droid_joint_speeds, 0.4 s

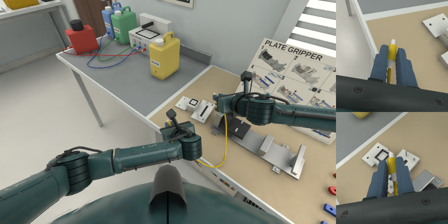R joints 73 55 -100 111 9 -41 -97, 564 -191 159, 82 23 -53, 27 -96 -1, 14. L joints 42 3 -81 84 -14 -94 -86, 504 -8 67, 79 26 -56, 31 -95 0, 14. Torso joints 505. Base. Head 0 48. Camera 108 0 581, 67 0 -74, 0 -100 0

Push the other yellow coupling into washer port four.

[0.00, 0.00, 0.00, 0.00, 0.00, 0.00, 0.00, 1.00, 0.04, 0.19, -0.05, 0.41, 0.01, 0.05, -0.14, 1.00, 0.000, 0.000, 0.000, 0.000, 0.00, 0.00]
